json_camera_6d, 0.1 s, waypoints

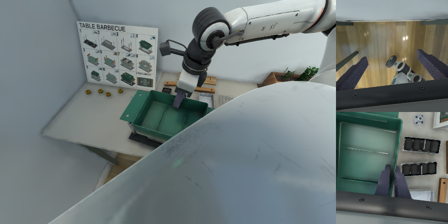R 35 -38 464, -20 50 84, 31 -78 54, 11. L -516 293 136, 0 57 82, 7 -82 57, 128. Base. Head -36 55. Camera 1293, 0 -57 -82
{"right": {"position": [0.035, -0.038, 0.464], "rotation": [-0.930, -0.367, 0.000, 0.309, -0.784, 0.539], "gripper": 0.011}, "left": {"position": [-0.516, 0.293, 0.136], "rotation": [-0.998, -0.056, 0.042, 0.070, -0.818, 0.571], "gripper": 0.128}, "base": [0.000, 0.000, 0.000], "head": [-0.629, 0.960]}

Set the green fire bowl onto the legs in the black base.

{"right": {"position": [0.034, -0.038, 0.463], "rotation": [-0.929, -0.369, 0.000, 0.310, -0.780, 0.543], "gripper": 0.000}, "left": {"position": [-0.516, 0.294, 0.135], "rotation": [-0.998, -0.048, 0.033, 0.058, -0.820, 0.569], "gripper": 0.128}, "base": [0.000, 0.000, 0.001], "head": [-0.627, 0.959]}
